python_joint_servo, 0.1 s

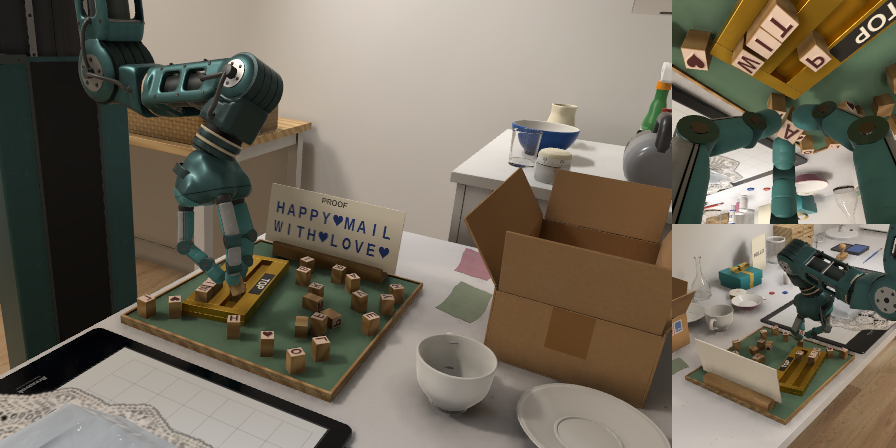R joints -8 -1 102 -28 -114 -32, 403 -23 78, 38 -8 -92, 74 62 25, 14, tips 0 -11 149, 14 8 152, -16 9 152. Torso joints 753. Base. Camera 923 -443 399, -60 72 -35, 75 65 8
arm.servo_j([-0.134, -0.021, 1.774, -0.487, -1.985, -0.563])
arm.gripper.move(0.014)
arm.move_thumb(0.000, -0.011, 0.149)
arm.move_index(0.014, 0.008, 0.152)
arm.move_middle(-0.016, 0.009, 0.152)
torso.move(0.753)
base.move(0.000, 0.000, 0.000)

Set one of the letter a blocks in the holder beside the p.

arm.servo_j([-0.225, 0.052, 1.660, -0.711, -1.989, -0.930])
arm.gripper.move(0.000)
arm.move_index(0.006, 0.004, 0.148)
arm.move_middle(-0.008, 0.004, 0.149)
